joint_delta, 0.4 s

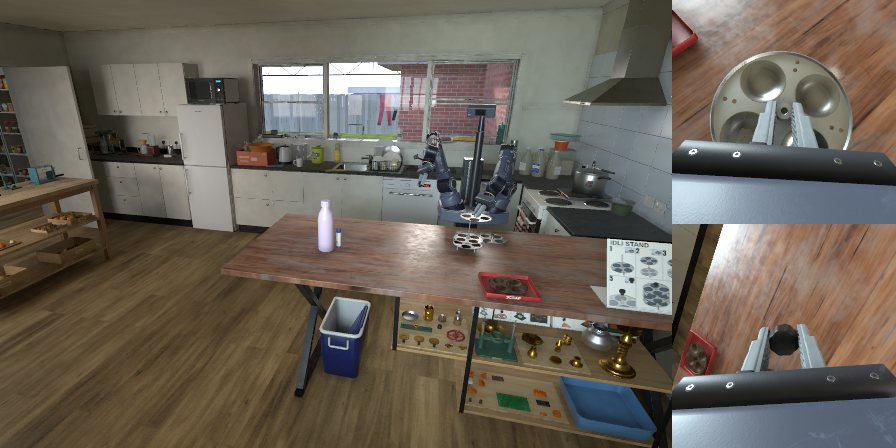R joints 34 1 27 93 -37 50 -112, 498 -404 359, 55 -26 -80, -80 -46 -40, 30. L joints -42 47 -28 80 41 32 123, 608 -82 221, 43 -50 -75, -76 -66 0, 17. Torso joints 593. Base. Camera 2734 -516 894, -92 -17 -34, -18 98 0

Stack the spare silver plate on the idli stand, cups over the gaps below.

R500500500500500500500470 L483527512510511461511483 B500500500
